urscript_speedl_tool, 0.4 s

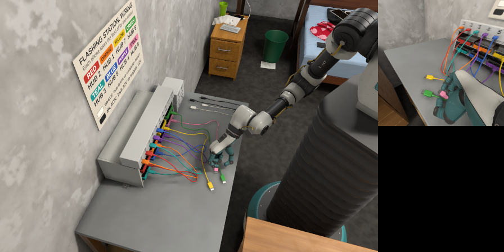R 129 941 586, 9 88 -46, -98 0 -21, 10, tips 17 29 106, 17 65 108, 6 44 74, -10 41 66, -21 39 59. Base. Camera 1768, 0 76 65, 100 0 0

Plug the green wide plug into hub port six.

speedl(in_tool([0.001, 0.003, 0.076, 0.03, 0.01, -0.01]), a=5)
rq_move(228)
set_thumb([0.000, 0.000, 0.000])
set_index([0.000, 0.000, 0.000])
set_middle([0.000, 0.000, 0.000])
set_ring([0.000, 0.000, 0.000])
set_little([0.000, 0.000, 0.000])
set_base([0.000, 0.000, 0.000])
